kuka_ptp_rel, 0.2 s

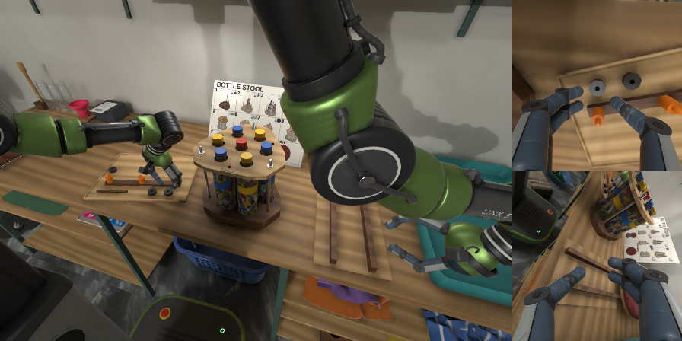R joints 78 22 57 0 -106 -121, 231 -566 178, 41 74 -54, 63 19 75, 32, tips 0 -25 145, 12 24 147, -12 24 147. L joints -33 -2 76 -33 -94 -58, 373 95 54, 0 -3 -100, 9 100 -3, 38, tips 0 28 146, 12 -27 146, -12 -27 146. Torso joints 844. Base. Camera -124 -343 604, 74 18 -64, 24 -97 0

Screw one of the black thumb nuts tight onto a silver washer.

R: GRIP(31.4)
L: PTP_REL {A1 -0.29, A2 0.05, A3 -2.15, A4 0.14, A5 1.62, A6 1.38}
L: GRIP(37.2)
